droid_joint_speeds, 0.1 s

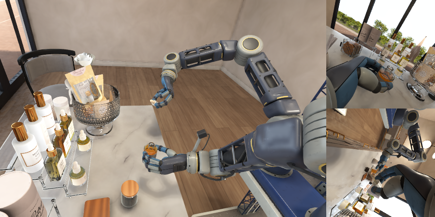R joints 89 57 66 93 16 68 -173, 632 -371 159, 77 34 -53, -39 92 3, 16, tips 13 25 104, 20 54 105, 5 55 105, -8 36 47. L joints -2 48 41 130 18 -78 52, 683 -166 108, 56 -80 -21, -82 -58 0, 35, tips 13 -14 105, 18 -60 106, 4 -62 106, -10 -60 102. Torso joints 543. Camera 790 210 539, -26 -79 -55, -96 23 13

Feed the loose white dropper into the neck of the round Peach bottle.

[0.02, 0.70, 0.71, -0.06, -0.54, 0.28, 0.04, 0.98, 0.000, 0.000, 0.000, 0.000, 0.000, 0.000, 0.000, 0.000, 0.000, 0.000, 0.000, 0.000, 0.27, -0.14, -0.02, 0.30, -0.65, 0.19, 0.15, 0.76, 0.007, -0.054, -0.025, -0.002, 0.034, -0.009, -0.001, 0.028, -0.010, 0.000, 0.000, 0.000, -0.001]
